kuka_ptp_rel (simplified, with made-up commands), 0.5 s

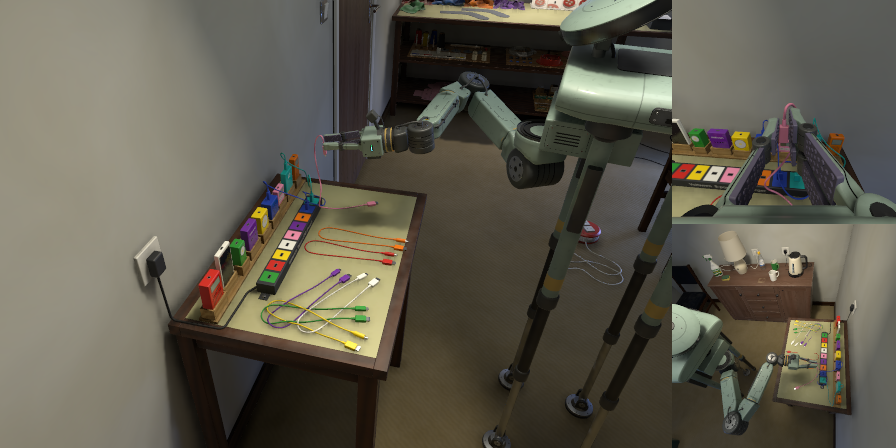R joints 52 102 -80 140 25 -74 -91, 747 164 250, 95 24 -17, 25 -97 1, 12. Torso joints 604. Base. Camera 200 1275 872, 35 -73 -58, -90 -43 0

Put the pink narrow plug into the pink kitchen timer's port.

PTP_REL {A1 -8.69, A2 -9.05, A3 -14.96, A4 -14.78, A5 -23.18, A6 4.24, A7 4.85}
GRIP(0.0)
